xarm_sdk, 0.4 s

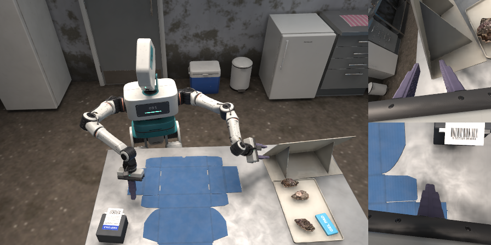R 625 -165 43, 30 -5 -95, -34 -94 -6, 0. L 525 594 121, -27 78 -56, 87 -5 -50, 50. Base. Camera 1539 -30 1333, -74 12 -66, 17 98 -2
right.set_servo_cartesian([625.1, -165.5, 42.5, -176.1, -17.5, -21.3])
right.set_gripper_position(0)
left.set_servo_cartesian([524.9, 593.9, 120.9, -138.5, -41.4, 56.1])
left.set_gripper_position(331)
base.move(0.0, 0.0, 0.0)

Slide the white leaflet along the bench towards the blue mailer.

right.set_servo_cartesian([625.1, -165.5, 42.7, -176.1, -17.5, -21.3])
left.set_servo_cartesian([509.8, 635.2, 93.4, -138.2, -41.6, 56.5])
left.set_gripper_position(65)
base.move(-0.2, -0.1, 0.0)
